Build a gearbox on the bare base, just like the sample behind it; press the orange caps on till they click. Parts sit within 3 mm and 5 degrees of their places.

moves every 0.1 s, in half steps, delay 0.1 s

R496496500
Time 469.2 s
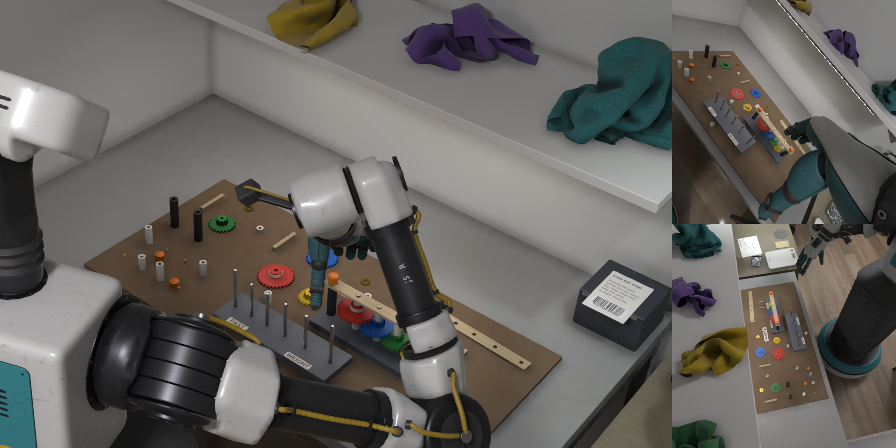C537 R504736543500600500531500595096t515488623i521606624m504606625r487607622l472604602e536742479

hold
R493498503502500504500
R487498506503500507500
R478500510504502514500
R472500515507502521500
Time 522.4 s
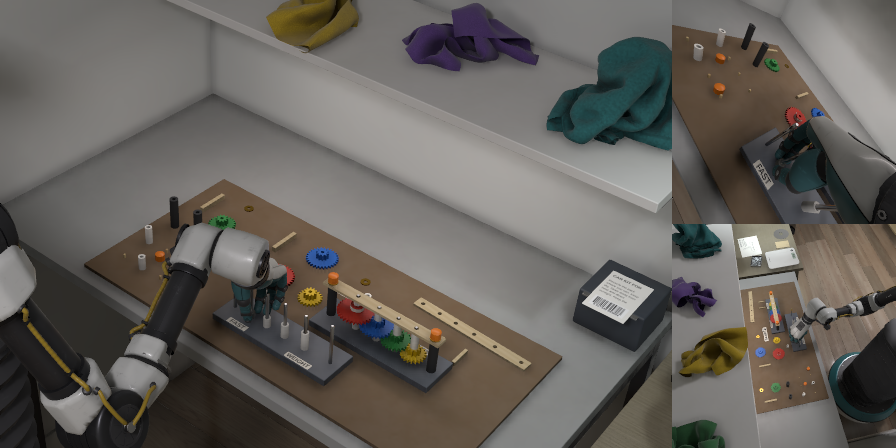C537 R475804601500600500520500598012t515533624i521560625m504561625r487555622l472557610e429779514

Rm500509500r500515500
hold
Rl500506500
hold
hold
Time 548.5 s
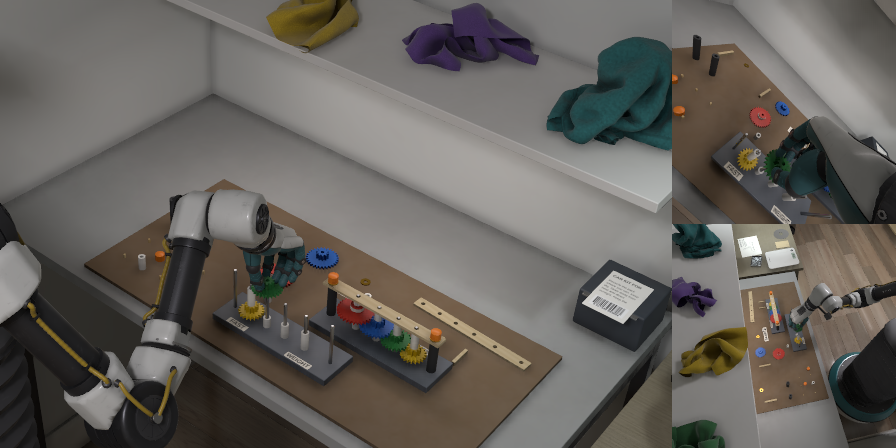C537 R481782596500600500545500589015t516531624i521560625m504562626r487555622l472557609e439773512

R498498501
R498506501
R498512504
R498514504
R497512502
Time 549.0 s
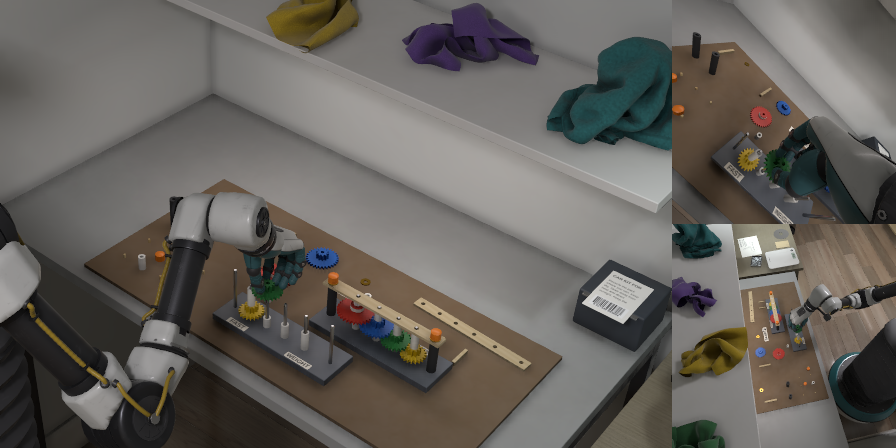C537 R481785596500600500545500589015t515531624i521560625m504562626r487555622l472557609e438774513

R497514500
R497520500
R497530500
R496536498
R497532500
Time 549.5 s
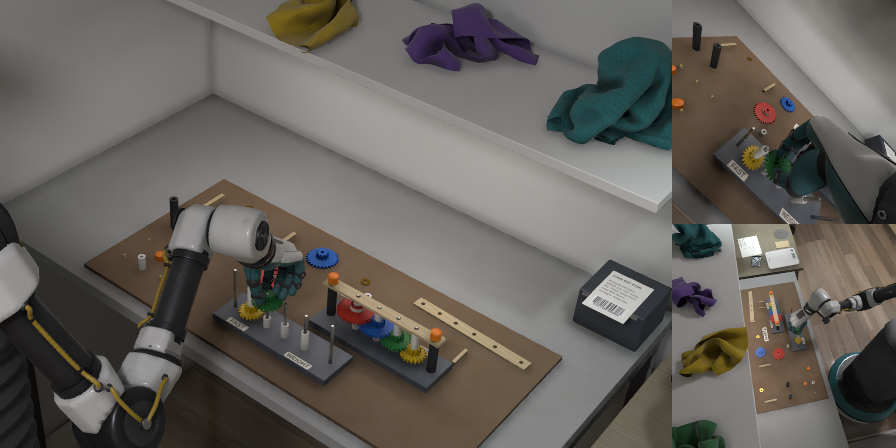C537 R481792596500600500545500589015t515531624i521560625m504562626r487555622l472557609e434777512

R497524500
R499514498499494498500t500507498i500497499m500493497
R499504498499488498500t499505499i500498500
R499500498500484500500
R498498497500484500500t499507498i500498499
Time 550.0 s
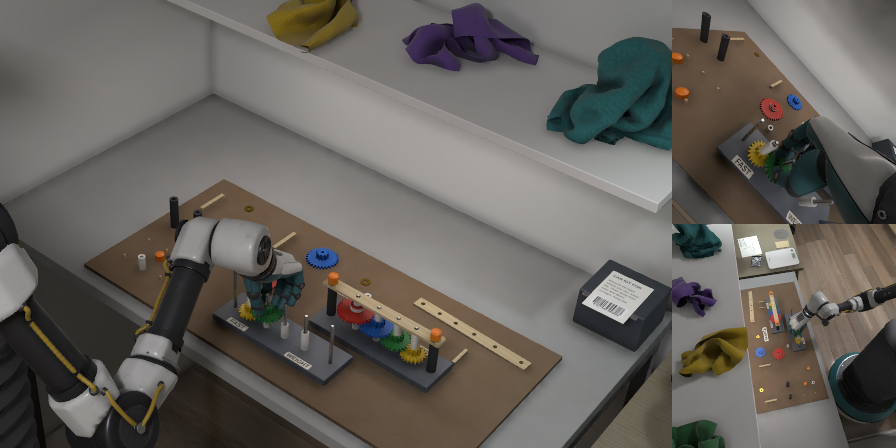C537 R481796597500600500539500592014t515531624i521559625m504561626r487555622l472557609e434776510

R498498497500484500500t499509497i500497498
R499500498500484500500t499510497
R499500498500484500500m501493497
R499498498500484500500
R499500498500484500500m500492497
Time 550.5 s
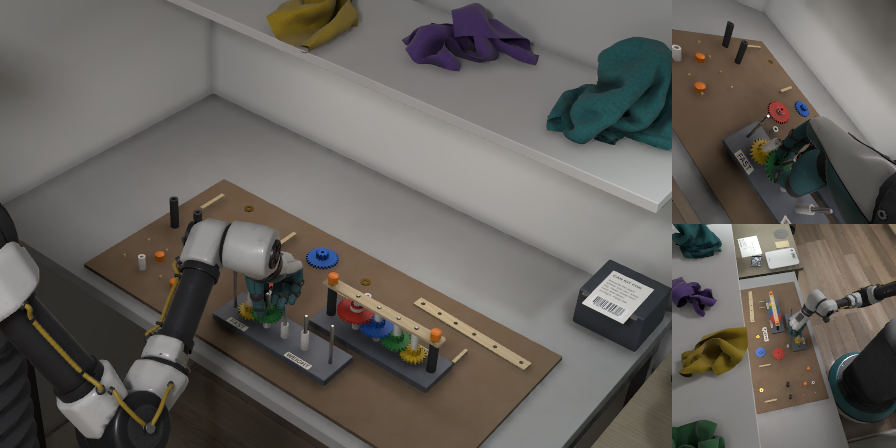C537 R481796596500600500525500597013t516532623i522559624m504562626r487555622l472557609e438774508

R499500498500486500500
R499504498
R499508498500502500500
hold
R499508498i500498500m501494498
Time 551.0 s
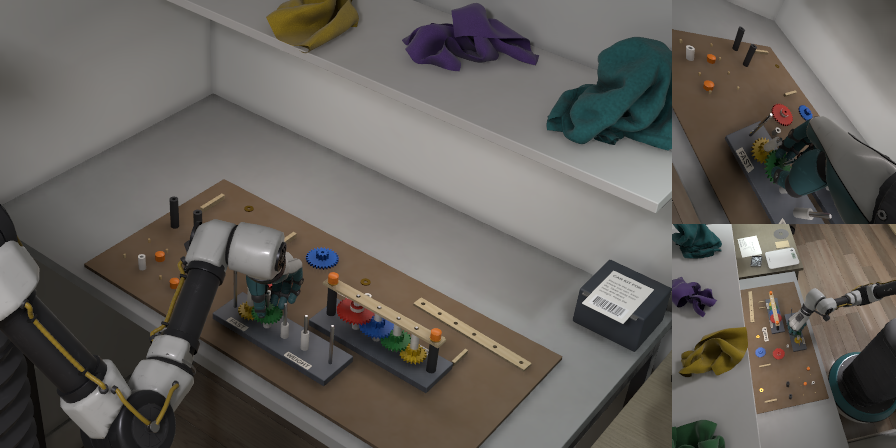C537 R481796596501600501520499598013t516532624i521558624m503561625r487555622l472557609e439773507

hold
hold
R497500500m501493497
R497494500
R498494501
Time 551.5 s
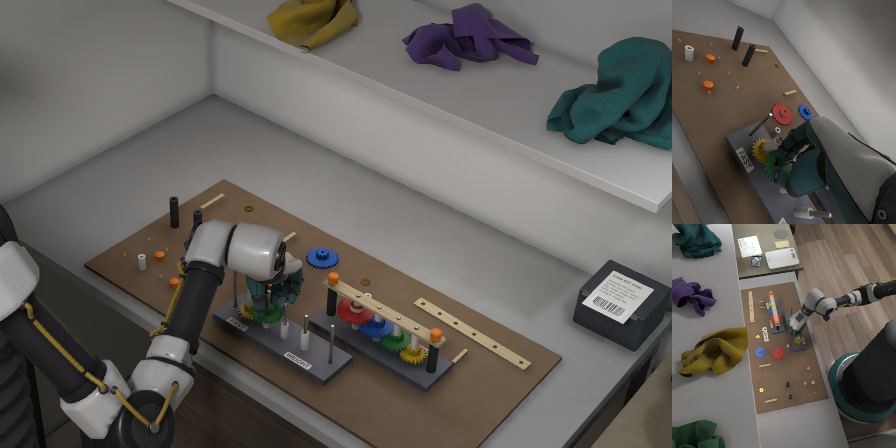C537 R481796596500600501520499598013t516532624i522558625m504562626r487555622l472557609e439773507

hold
R497496500500506500500
R498496501500514500500
R498498501499516498500
R498498501499516498500
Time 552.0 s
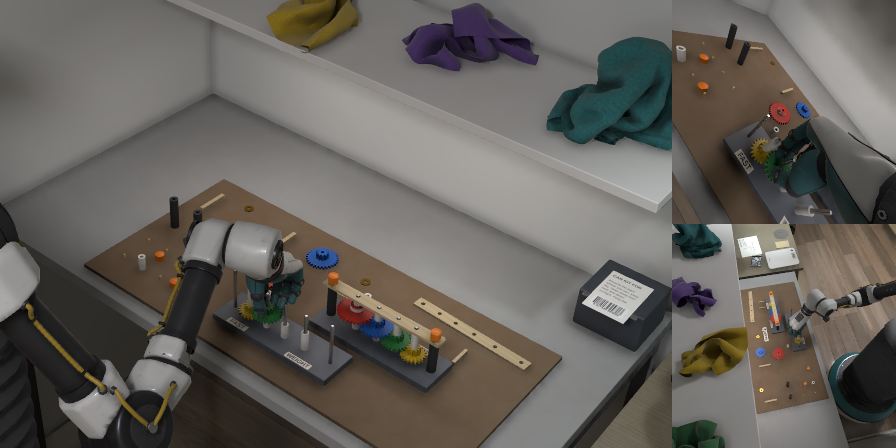C537 R481796596500600500528500596013t516532624i522558625m504562626r487555622l472557609e437775508

R498498501500516500500
R500498500500516500500
R499500498500516500500
R497500500500516500500
R498500501500516500500
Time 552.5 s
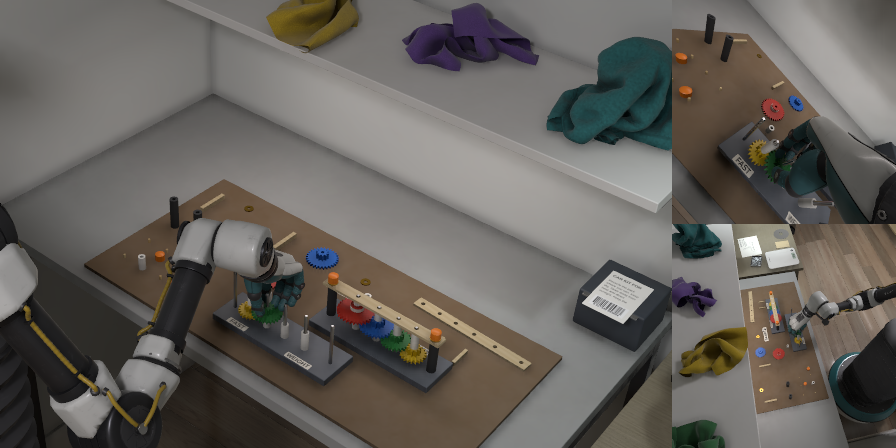C537 R481796596500600500542500591013t515532624i522558625m504562626r487555622l472557609e433777510

R500500500499514498500t498509498m500491496
R499506498
R499510498500498500500
R499510498
hold
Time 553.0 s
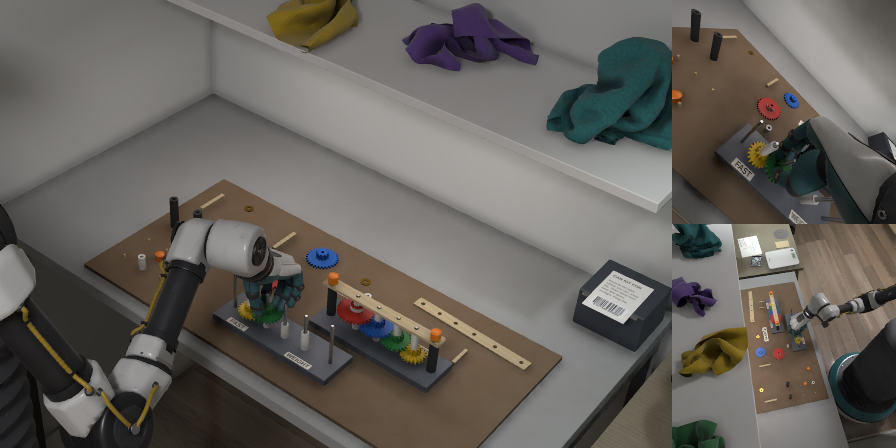C537 R481796597501600501546499589013t515532624i522557624m503561625r487555622l472557609e432778511

hold
R499500498
R499492498t500510497i499500500
R498492501
hold
R497496500499494498500
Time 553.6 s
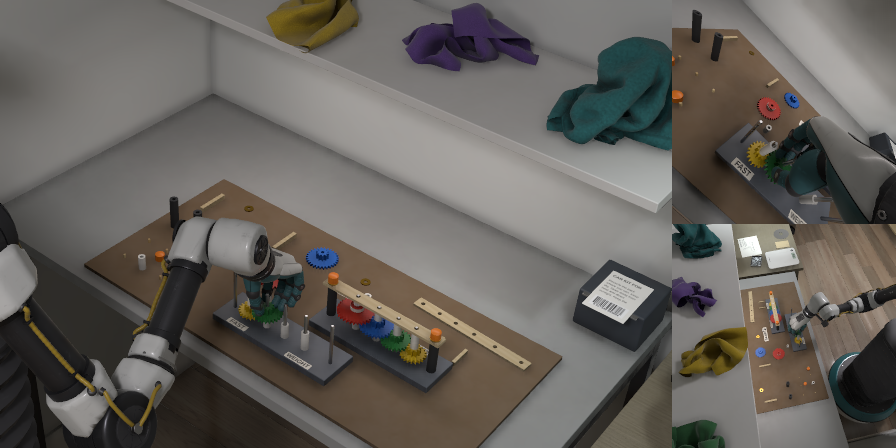C537 R481796597500600500546500589013t516532624i521559625m503561625r487555622l472557609e432778512

R497496500499488498500
R497498500500484500500
R499498498500482500500
R499498498500484500500
R497498500500484500500
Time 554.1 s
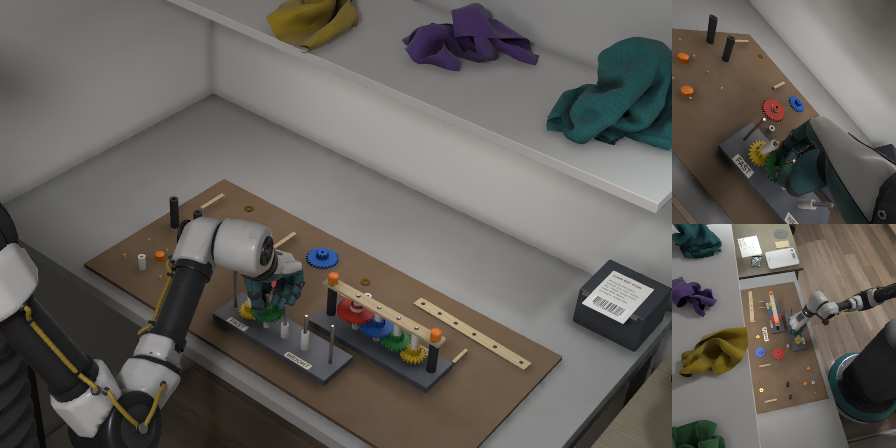C537 R481796597501600500535500594013t516532624i521559625m503561625r487555622l472557609e436776509

R497498500500484500500t497509497i500498499
R497498500500484500500
R499500498500484500500
R499500498500486500500
R497504500
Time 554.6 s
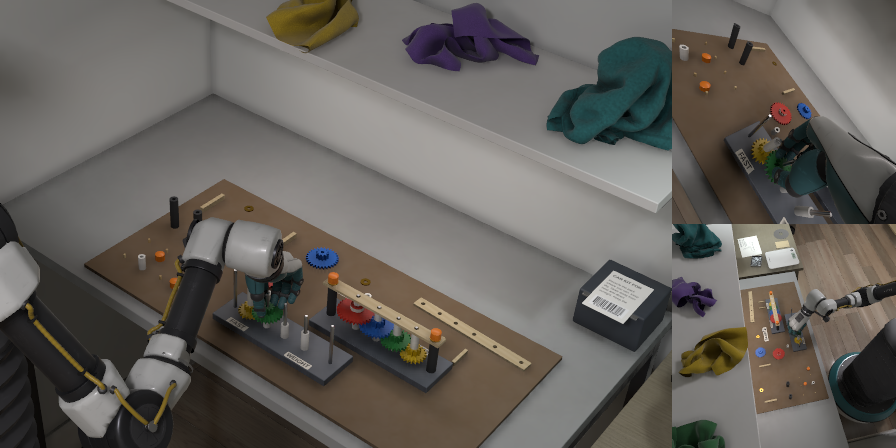C537 R481797596500600500520500598013t515532624i521558624m503561625r487555622l472557609e439773508

R497506500500502500500
R497506500
hold
hold
hold
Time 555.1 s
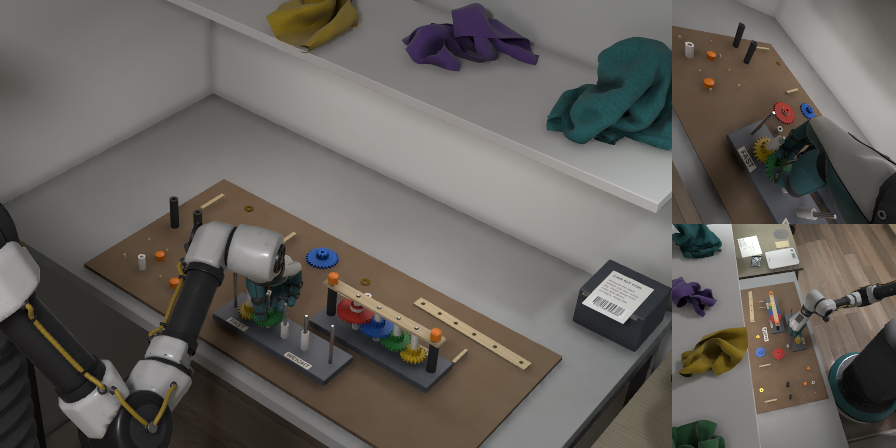C537 R481798596500600500520500598013t515532624i521558624m503561625r487555622l472557609e438774508

Rt499505499i500499500m501496498
Rt500499500i500499500m500499500
Rt500498500i500502500m500502500r500502500l500502500
R498496501t500496500i500505500m500504500r500505500l500505500
Rt500493500i500509501m500508500r500509499l500510500
Ri500509501r500513500l500510500
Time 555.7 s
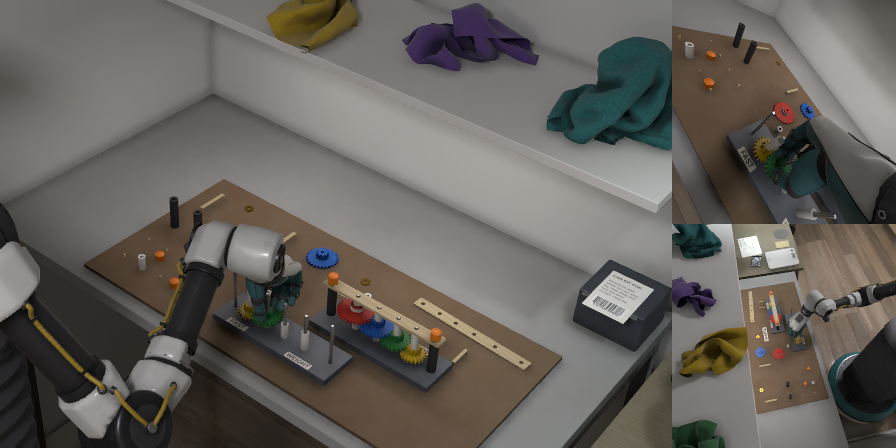C537 R481798596500600500520500598020t515528624i521562624m503565625r487559622l472561609e438774508

Rm501504500l500509500
Rt500499500
Rl500503500
hold
R499482498
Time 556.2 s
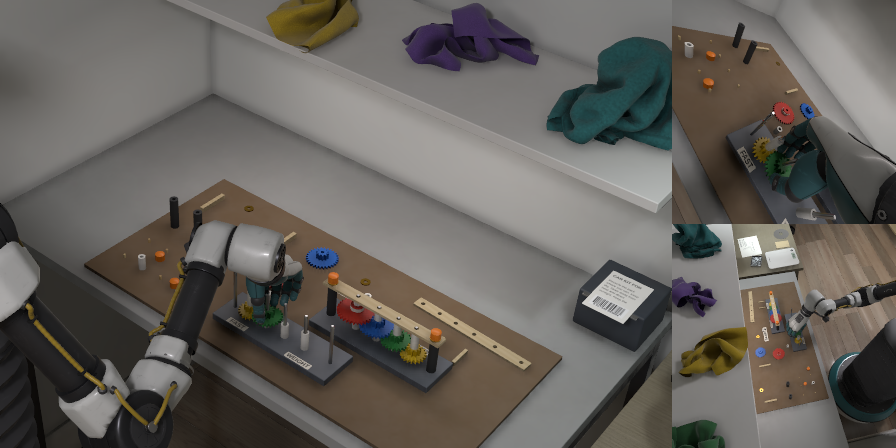C537 R481798596500600500520500598031t515524624i521569625m504570625r487570622l472572609e438774508

R498458497
R502436506500502500500
R507426520500504500500
R519438543500508500500
R530472569500512500500
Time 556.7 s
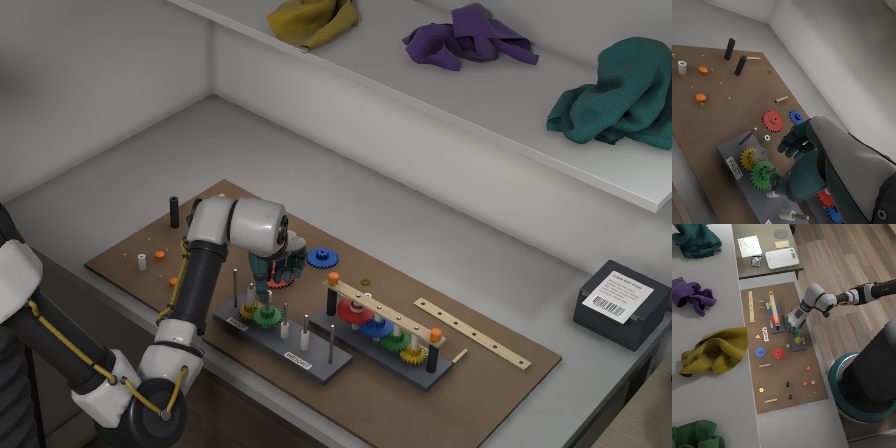C537 R483784601500600500524500597031t515524624i521569625m504570625r487570622l472572609e443771516

R536500585500514500500
R537518589500516500500
R538528586500516497500
R538532584500516497500
R536532577500514497500
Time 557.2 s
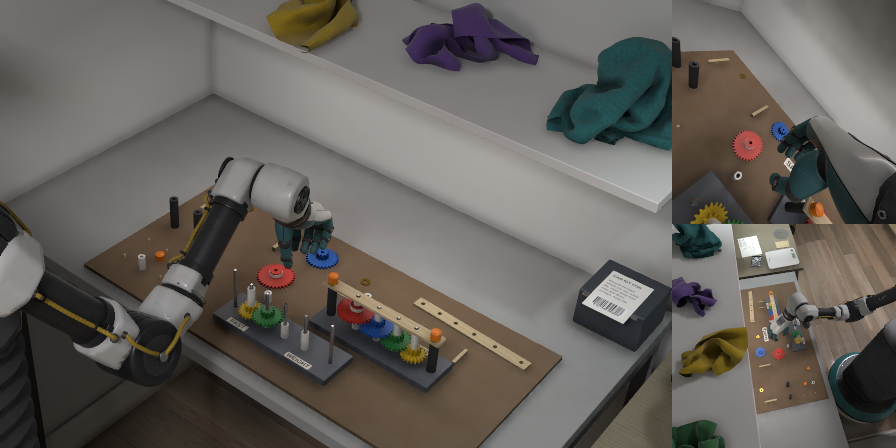C537 R494789624499600500537501593031t515524624i521569625m504570625r487570622l472572609e437768545

R534532574500514497500
R532528568500514497500
R527522562500512497500
R522516551500510497500
R518510542502508499500
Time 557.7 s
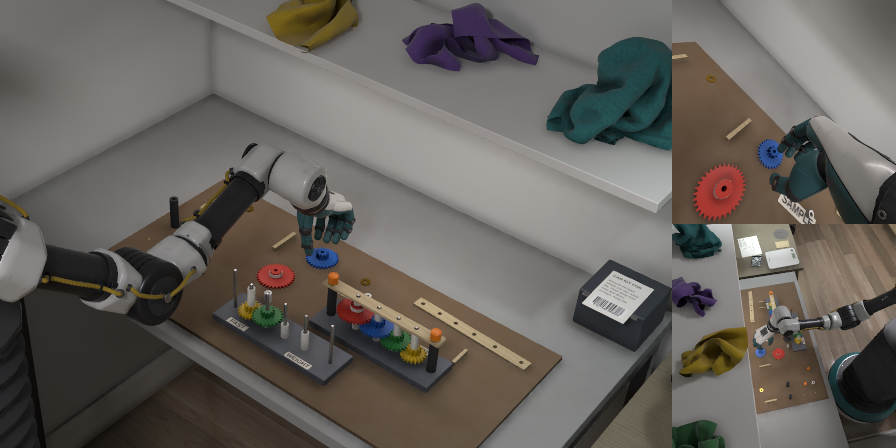C537 R502796641499600499547501588031t515524624i521569625m504570625r487570622l472572609e437756563

R514504527502506499500
R507498513
hold
hold
hold
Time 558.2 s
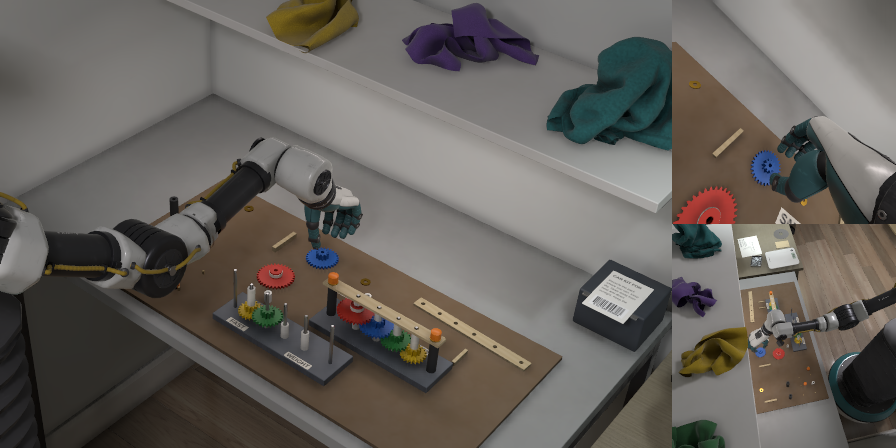C537 R505797645500600500549500587031t515524624i521569625m504570625r487570622l472572609e438751567

R496512501
R495526504
R494530502
R496526501500500497500
R496524498
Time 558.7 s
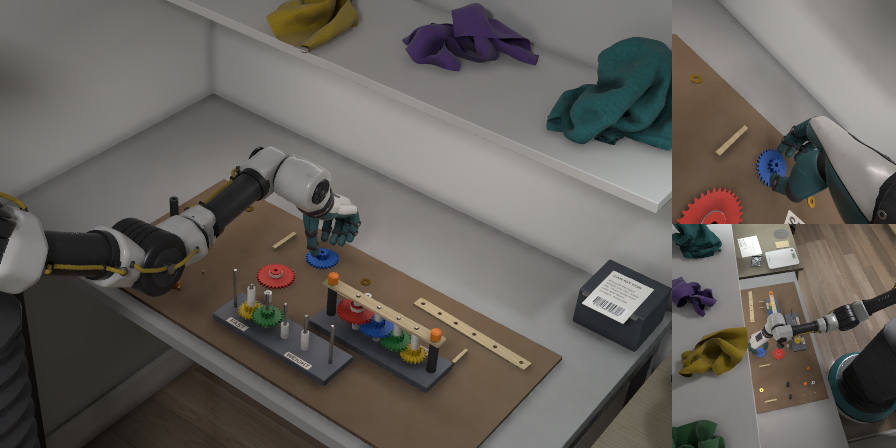C537 R504804646500600500549500587031t515524624i521569625m504570625r487570622l472572609e437751568

R496516498
R499504498
hold
hold
R496496498
hold
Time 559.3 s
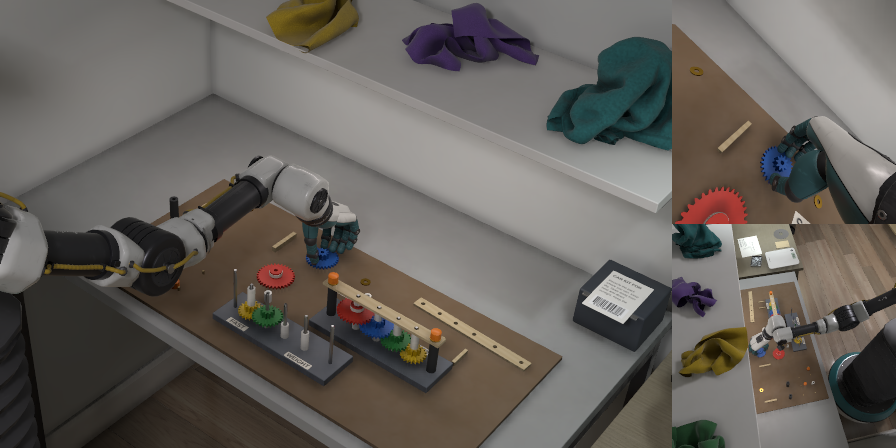C537 R504806646501600500549500587031t515524624i521569625m504570625r487570622l472572609e437751568

Rt500504500i500495500m500495500r500495500l500495500
hold
Rt500504500i500495500m500495500r500494500l500495500
Rt500503500i500495500m500495500r500494500l500495500
Rt500503500i500495500m500495500r500494500l500495500
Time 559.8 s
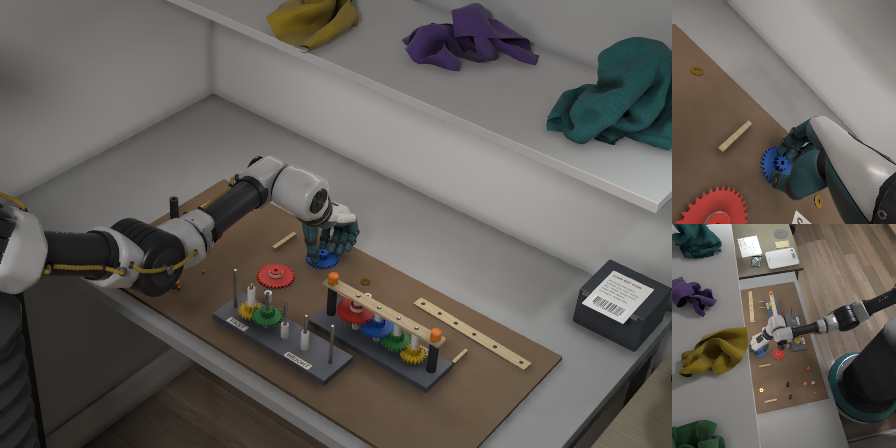C537 R504806646501600500549500587022t515528624i521564625m504565626r487564622l472567609e437751568

Rt500503500i500495500m500494500r500494500l501495500
Rt500499501i500500499m500494500l501495500
Rt500504499i500498499m500499499r500496500l500495500
Rt501511497i500496498
hold
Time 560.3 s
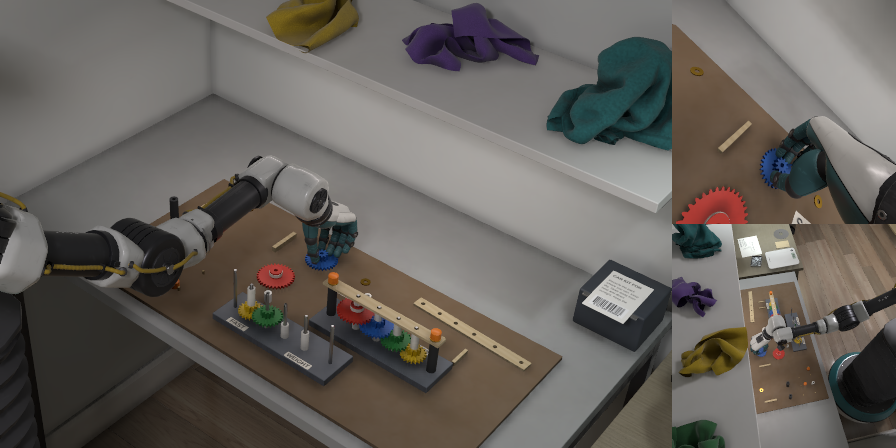C537 R504806646501600500549500587018t515528625i521561625m504561626r487556622l472558609e437751568

Rt500508498m500497499
Ri499495499m500495498l500499500
hold
Rt500507498
hold
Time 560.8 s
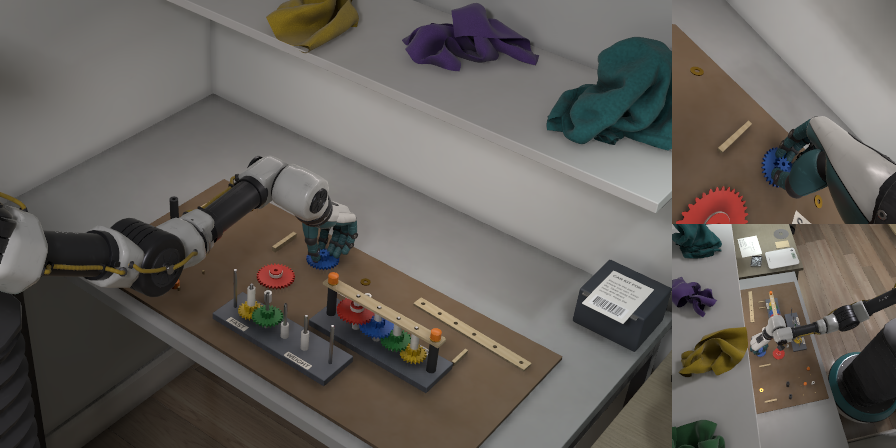C537 R504806646501600500549500587014t515531624i521558625m504561625r487555622l472557609e437751568

R499494498t500508498m501495498r500499500
R498482497t500508498
R496470491
R491460477
R486456461500498500500t500507498
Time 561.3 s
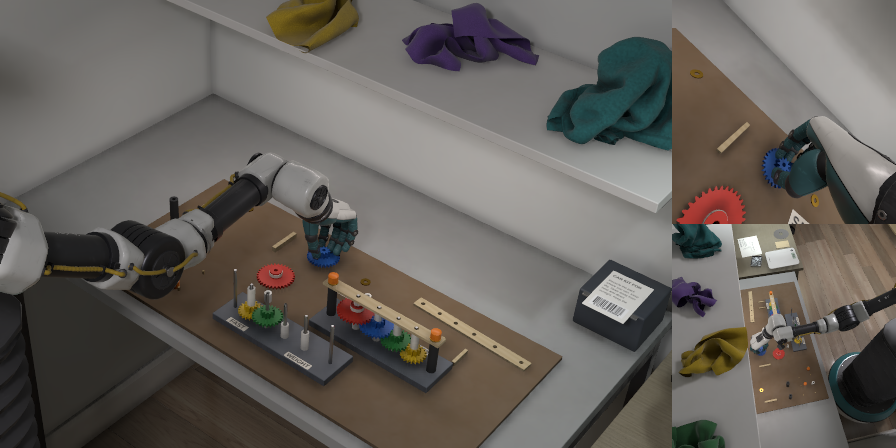C537 R504803644501600500549500587014t515531624i521558625m504562625r487554622l472557609e436754565

R482452444
R479450429500496500500t500509498i500496499m500494498
R476450416498494501500t500510498
R473450408500494503500t500511497i500495499
R471454402500494503500m501493498r500499500l500499500
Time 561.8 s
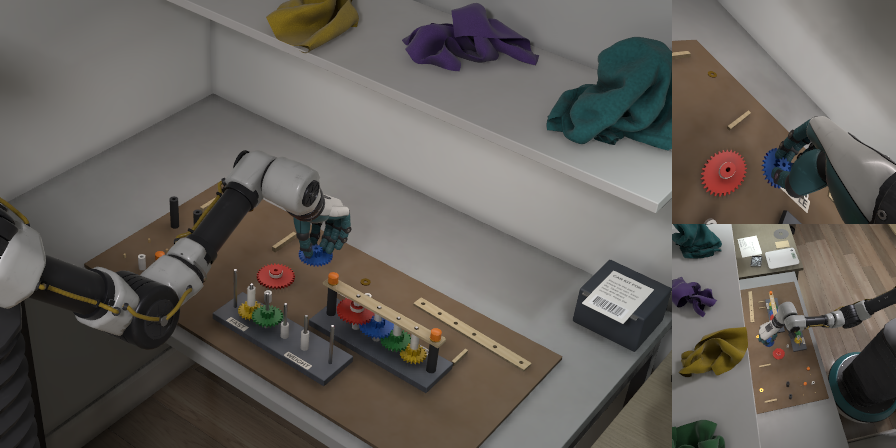C537 R499790627501600500546499589013t515532624i521557625m504562626r487554622l472557609e437767547

R472458399498494501500m501492497
R473464401498494501500i499495498
R473472408
R475482417500496503500
R477490428500496503500
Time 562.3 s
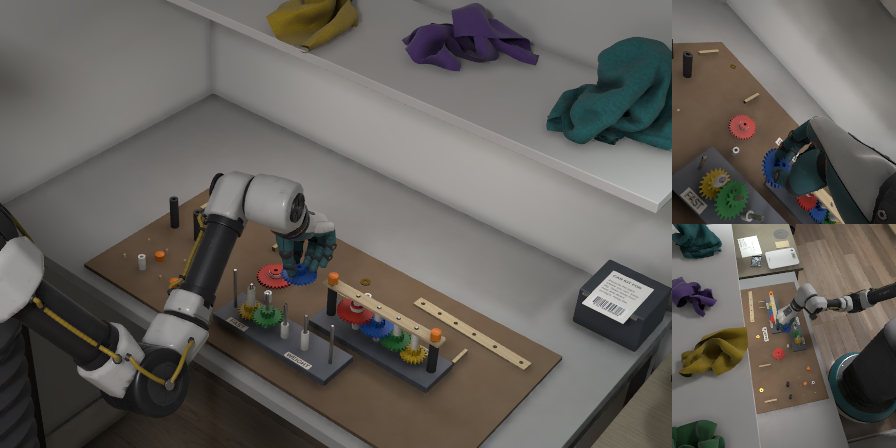C537 R492782602501600500542499591013t515532624i521557625m504561626r487553622l472556609e445770517

R481498440498496501500
R486502456
R491502477501498502500t499509497i500497499m500493497
Rt499507498i500498499
hold
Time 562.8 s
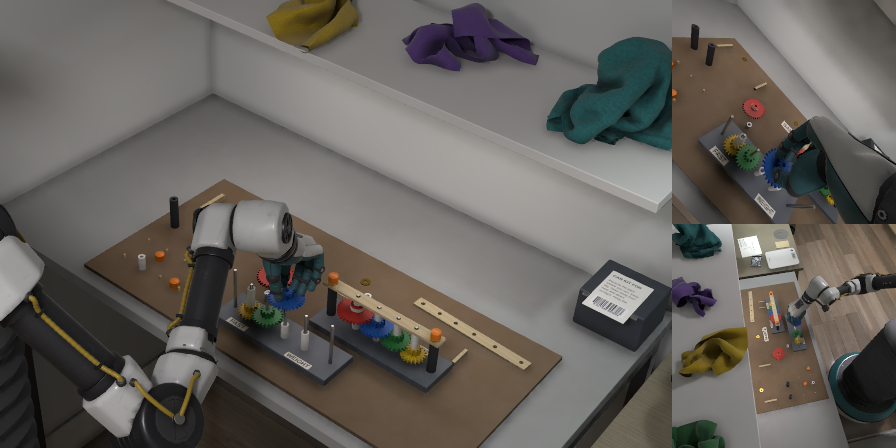C537 R488782590500600500540500592013t515531624i521557625m504561626r487553622l472556609e450763499

R498496501
R497498500m501494498
R497506502
R496512505
R496514505
